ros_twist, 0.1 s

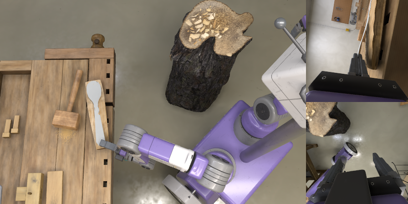R 135 -530 1105, 0 0 -100, -57 -82 0, 94. L 468 374 841, 91 41 0, 0 0 -100, 2. Camera 102 428 2371, 21 -22 -95, -72 -70 0

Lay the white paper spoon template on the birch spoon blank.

right_twist: {linear: {x: 0.000, y: 0.000, z: 0.000}, angular: {x: 0.00, y: 0.00, z: 0.00}}
right_gripper: {position: 0.094}
left_twist: {linear: {x: -0.005, y: 0.001, z: -0.003}, angular: {x: 0.00, y: 0.00, z: 0.00}}
left_gripper: {position: 0.000}
